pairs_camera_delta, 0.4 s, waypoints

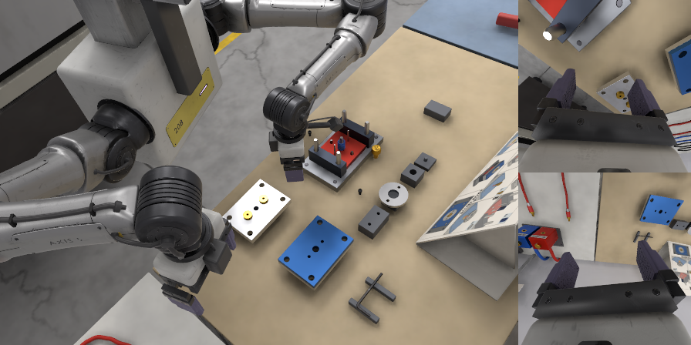R -75 142 659, 15 59 80, 40 -77 49, 94. L 82 -28 1076, 15 58 80, -2 81 -59, 84. Base. Camera 967, -15 -59 -80

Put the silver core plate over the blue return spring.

R: position x=+0 y=+0 z=+0 rotation rx=+0.0 ry=+0.1 rz=-0.1 | L: position x=-78 y=+71 z=-8 rotation rx=+4.6 ry=+19.3 rz=+26.9 grip=+10 | base forward=+0 left=+0 turn_left=+0.0
